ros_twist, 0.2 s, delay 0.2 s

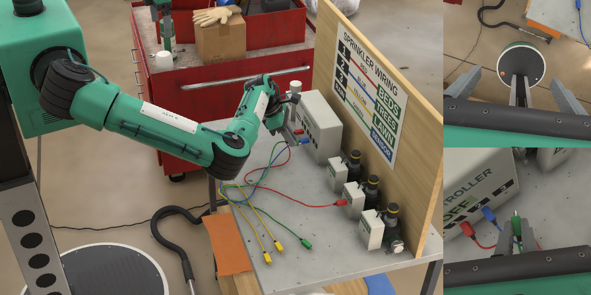R 704 -228 86, 40 -30 -86, -59 -81 1, 13. L 430 123 391, 0 0 -100, 0 -100 0, 110. Base. Camera -29 -1411 1167, 30 72 -62, 91 -41 -4

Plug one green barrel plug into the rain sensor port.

right_twist: {linear: {x: 0.049, y: 0.231, z: 0.004}, angular: {x: -0.02, y: 0.02, z: 0.44}}
right_gripper: {position: 0.000}
left_twist: {linear: {x: 0.000, y: 0.000, z: 0.000}, angular: {x: 0.00, y: 0.00, z: 0.00}}
left_gripper: {position: 0.110}
cmd_vel: {linear: {x: 0.000, y: 0.000}, angular: {z: 0.00}}
